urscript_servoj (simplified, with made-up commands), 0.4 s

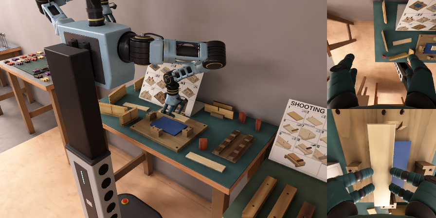R joints 84 47 -126 122 -119 60 85, 323 -170 77, 1 -1 -100, -100 1 -1, 28, tips 19 -22 108, 19 22 109, -19 22 109, -19 -22 109. L joints -1 116 19 108 120 -97 115, 384 376 460, 0 0 -100, 0 -100 0, 112, tips 19 66 131, 19 -66 131, -19 -66 131, -19 66 131. Torso joints 876. Base. Camera -592 -915 781, 65 58 -49, 65 -76 -4
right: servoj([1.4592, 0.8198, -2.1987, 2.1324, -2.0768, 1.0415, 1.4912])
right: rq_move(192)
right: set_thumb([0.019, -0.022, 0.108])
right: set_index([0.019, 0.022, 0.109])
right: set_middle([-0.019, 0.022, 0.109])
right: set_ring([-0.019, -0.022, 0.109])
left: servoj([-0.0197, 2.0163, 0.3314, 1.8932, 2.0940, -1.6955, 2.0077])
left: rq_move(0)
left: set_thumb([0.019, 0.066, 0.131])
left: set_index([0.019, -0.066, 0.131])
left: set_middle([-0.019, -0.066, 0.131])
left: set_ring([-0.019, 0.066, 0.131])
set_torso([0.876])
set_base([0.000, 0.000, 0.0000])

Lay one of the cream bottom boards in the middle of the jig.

right: servoj([1.3439, 0.7228, -2.2242, 2.0702, -2.1943, 0.9971, 1.6005])
right: rq_move(226)
right: set_thumb([0.019, -0.011, 0.101])
right: set_index([0.019, 0.006, 0.098])
right: set_middle([-0.019, 0.006, 0.098])
right: set_ring([-0.019, -0.007, 0.099])
left: servoj([-0.0176, 2.0108, 0.3270, 1.8994, 2.0890, -1.6922, 2.0104])
set_torso([0.878])
set_base([0.000, 0.000, -0.0001])
